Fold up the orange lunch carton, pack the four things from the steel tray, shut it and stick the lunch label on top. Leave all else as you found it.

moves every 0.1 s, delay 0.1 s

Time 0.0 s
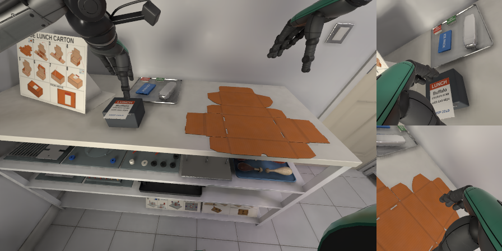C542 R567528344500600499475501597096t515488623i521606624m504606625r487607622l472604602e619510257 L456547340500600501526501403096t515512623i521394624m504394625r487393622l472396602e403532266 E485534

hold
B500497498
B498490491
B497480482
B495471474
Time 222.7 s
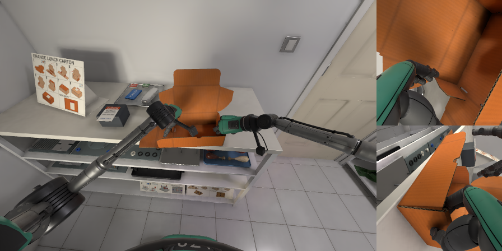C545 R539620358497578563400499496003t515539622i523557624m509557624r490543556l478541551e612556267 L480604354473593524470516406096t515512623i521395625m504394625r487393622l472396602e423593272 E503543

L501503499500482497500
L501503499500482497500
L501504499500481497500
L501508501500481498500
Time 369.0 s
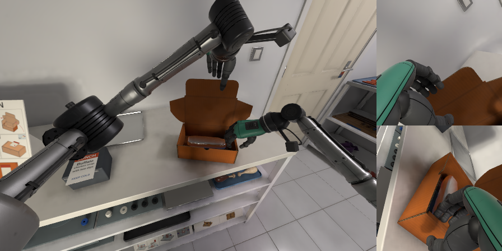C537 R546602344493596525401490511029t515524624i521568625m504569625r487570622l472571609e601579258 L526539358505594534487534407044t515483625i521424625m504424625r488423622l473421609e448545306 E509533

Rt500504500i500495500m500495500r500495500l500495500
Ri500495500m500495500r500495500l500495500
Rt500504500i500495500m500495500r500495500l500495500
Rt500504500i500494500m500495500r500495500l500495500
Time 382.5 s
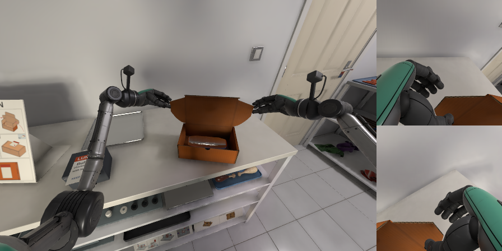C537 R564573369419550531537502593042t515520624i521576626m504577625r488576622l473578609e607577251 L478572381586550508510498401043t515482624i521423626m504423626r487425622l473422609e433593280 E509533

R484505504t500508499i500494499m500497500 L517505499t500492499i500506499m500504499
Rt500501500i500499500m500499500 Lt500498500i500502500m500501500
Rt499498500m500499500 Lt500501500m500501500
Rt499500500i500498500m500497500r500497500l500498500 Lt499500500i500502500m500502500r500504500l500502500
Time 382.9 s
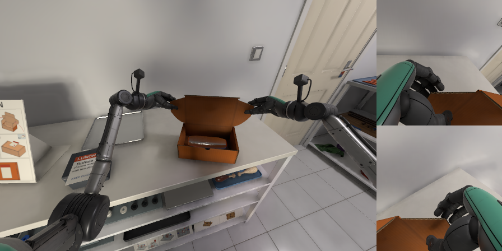C537 R560575370419550532537501593036t515523624i521573625m504575625r488575622l473577609e606578252 L483574381586550509511499401036t515478624i521427625m504426625r487425622l473423609e435594280 E509533

Rt500504500i500495500m500495500r500495500l500496500 Lt500497500i500505500m500505500r500506500l500504500
Ri500495500m500495500r500495500l500496500 Li500505500m500505500r500506500
Rt500504500i500495500m500495500r500494500l500496500 Lt500496500i500505500m500505500r500506500l500504500
Rt500504500i500495500m500495500r500494500l500495500 Lt500497500i500505500m500505500r500506500l500504500
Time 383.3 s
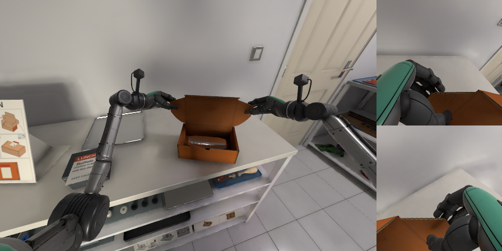C537 R560575370419550532537501593028t515526624i521569625m504569625r488569622l472572609e606578252 L483574381586550509511499401029t515476624i521432625m504431625r487432622l473427609e435594280 E509533

Ri500495500m500495500r500494500l500495500 Lt500497500i500505500m500505500r500506500l500504500
Rt500504500i500495500m500495500r500494500l500495500 Lt500497500i500505500m500505500r500506500l500505500
Rt500504500i500495500m500495500r500494500l500495500 Lt500496500i500505500m500505500r500506500l500505500
Rt500504500i500495500m500495500r500494500l500495500 Lt500496500i500505500m500505500r500506500l500505500
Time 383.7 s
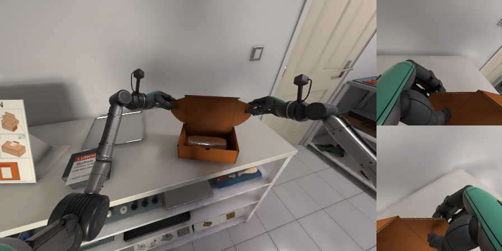C537 R560575370419550532537501593019t515530624i521563625m504564625r488562622l472567609e606578252 L483574381586550509511499401021t515472624i521437625m504437625r487439622l473432610e435594280 E509533

Rt500504500i500495500m500495500r500494500l500494500 Lt500496500i500505500m500505500r500506499l500506500
Rt500504500i500495500m500495500r500494500l500494500 Lt500496500i500505500m500505500r500502499l500506500
Rt500504500i500494500m500495500r500494499l500494500 Lt500496500i500506500m500505500l500506500
Rt500504500i500494500m500495500r500497499l500494500 Lt500496500i500506500m500505500r500499500l500506500
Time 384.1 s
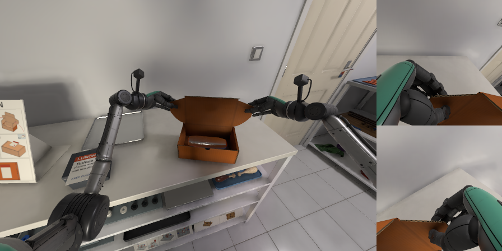C537 R560575370419550532537501593007t515534625i521556626m504557625r488555622l472559610e606578252 L483574381586550509511499401008t516467624i521444626m504444626r487443621l473440610e435594280 E509533

Rt499500500i500494500m500495500r500500499l500494500 Lt499496500i500506500m500505500l500506500
Rt500502500i500497500m500497500r500499499 Lt499496500m500504500l500505500
Rt500508498i500497498m500500499l501496500 Lt500495500m500500499
Rt501514495i499494497m500499498 Lt500496499i500503499m500502499r500501500l500505500
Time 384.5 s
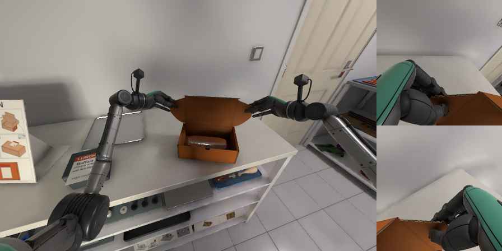C537 R560575370419550532537501593001t515535625i521550626m504553625r488555622l472552610e606578252 L483574381586550509511499401001t515464625i521449626m504447626r487442622l473447610e435594280 E509533

Rt502518493i499494496m500497498r500497499 Lt501490497i500507498m500504498
Lt502485494i499510496m501507497r501502499
Rt502518494i500492496m500496499l500498500 Lt502484494i499510496r501503499
R501499500500501500500r501496499 L501500498500499500500t502482493i498511496m501507497
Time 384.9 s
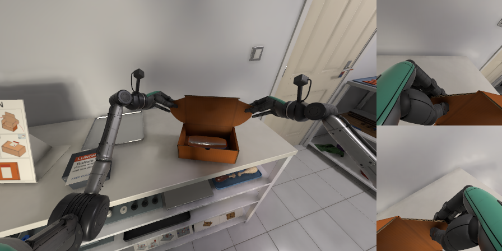C537 R560575370419550531537501593000t515538624i520551625m504553625r487555622l473551610e606578252 L483574381586550509511499401000t515463624i521451625m504448625r488444621l473451610e435594280 E509533

R500500495499508500500 L501500494500492500500m500506498r500501500
R497500489499515500500 L501500489500485500500i499509496
R495500485500518499500 L501500485499482501500i500510496r500501500e501515480
R493500486500519500500 L503500484499482501500e497512481
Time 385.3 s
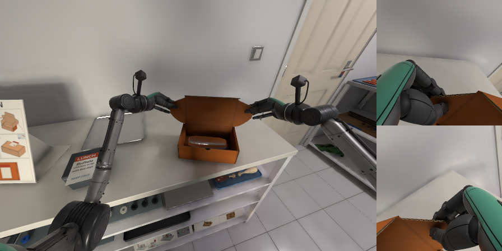C537 R560575367427551545553501585000t515538624i521550625m504553625r488556622l473549610e607580248 L483574378583551524529498404000t515462624i521451625m504448626r488444622l473451610e436599274 E509533

R491499488500519500500t502516494m500495497r500494497 L505500485500481500500e496510483
R488500489500519500500e487515499 L508500485500481500500t503483494r500504498e499508486
R485500489500519501500 L511500485500482500500e503506491
R484500490500518501500r501496499 L513500486500482500500e506504495
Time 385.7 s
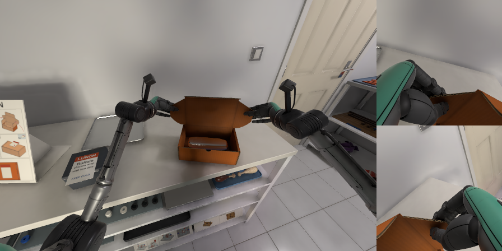C537 R557575362443551564575501566000t515539624i522551625m504552624r487553621l473549610e602587246 L484574372572551546554499416000t515462624i522449626m504448626r488446621l473451610e435603268 E509533

R483500492500518500500 L515500488499482500500i498512495r500501500e509502499
R482500494499518500500i498489496r501499500 L517500489499482500500e511499503
R481500496499518500500 L517500491500483500500e512497507
R481500498500516500500 L517500493500484500500e517498507
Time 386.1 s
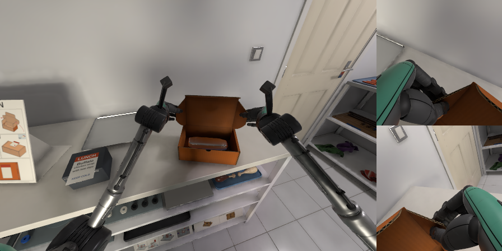C537 R552575360462551577590501544000t516539624i520553626m504552624r488551621l473549610e591592252 L489574369557551564575499434000t516462624i521448626m504450625r488447621l473451610e439603268 E509533

R482501500500513500500 L517500495500487500500
R484502499501510500500t500515495i500489496 L516502494501490500500
R487509489507506499500 L510509485507494499500
R490517478513502498500i500488495m501498500 L505517476513498498500
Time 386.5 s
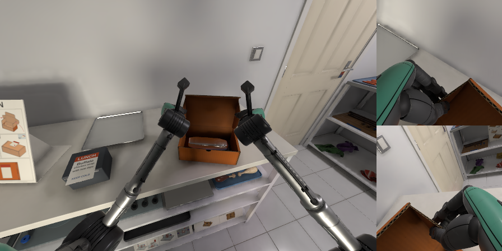C537 R548574359475549584596500528000t516539624i520554627m504551624r488551621l473549610e584594256 L492574367546549574585501447000t517462624i521446627m504449626r488447621l473451610e445603269 E509533

R491521477513500498500 L503520475514500497500t499484494
R492520483511499498500e510508475 L503520481511501498500e479510472
R494520488510498498500t499513495m500495498 L503520486509502498500
R495521490509498498500 L502522488509502498500
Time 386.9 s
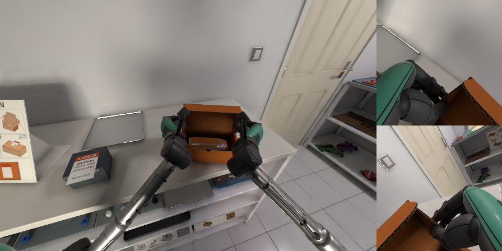C537 R546581351479532592596491525000t516540624i522556627m505553625r488551621l473549610e587599246 L491579358545532583586509450000t516461624i522446627m504448626r488447621l473451610e438608257 E509533

R497522490508498499500 L500523490509502499500
R499521493507498499500 L499522493508502499500
R500516496505498499500 L498517496505502499500
R501511499502498499500 L497512499
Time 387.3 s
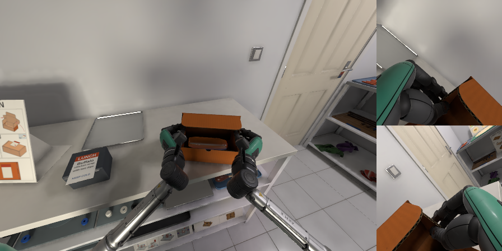C537 R546587346478518596596486524000t516539624i522554626m504552625r488551621l473549610e590601236 L490586354547518587586514451000t516462624i522447627m504449626r488447621l473451610e430610247 E509533

R501507501i498484493m500496497 Li498516494
L498506502
hold
L498505502499501501500t499482493i498514494m500503498
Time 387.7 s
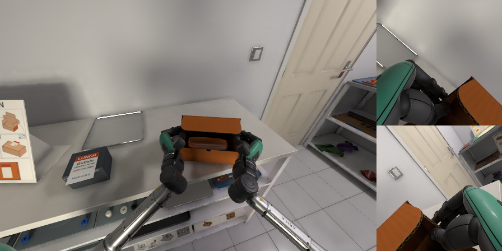C537 R547588346478517596596486525000t516538624i521553626m504551624r488551621l473549610e591601235 L490587353547517587586514451000t517464624i522448626m504450625r488447621l473451610e430610246 E509533

hold
Rt498516494i499486494m501498499
Lt498486496i499511496m500502499
Lt499496499i500504499m500501500
Ri498487495 Lt500501500i499500500m500499500r500499500l500499500
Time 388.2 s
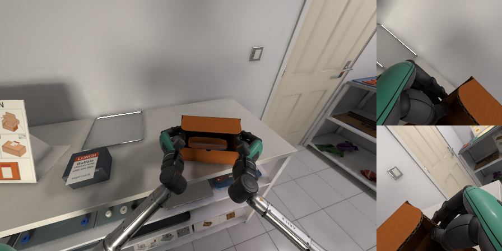C537 R547588346478517596596486525000t516538624i522553626m505551624r488551621l473549610e591601235 L490587353547517587586515451000t517464624i522448626m504450625r488447621l473451610e430610246 E509533

Lt500501500i499499500r500498500l500498500
Lt499501500i500498500m500498500r500497500l500497500
Lt499501499i501494501m500497500r500497500l500497500
Lt499504499i500491500m500492500r500494500l499493500
